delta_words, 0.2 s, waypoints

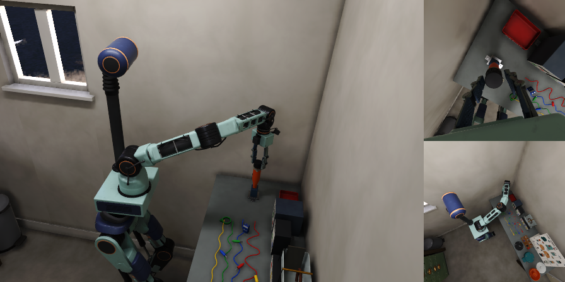R 281 960 1365, 0 100 0, 61 0 -79, 56. Base. Camera 1186, 2 52 85, 100 -4 0

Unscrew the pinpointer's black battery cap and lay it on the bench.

R right 0 B500500500
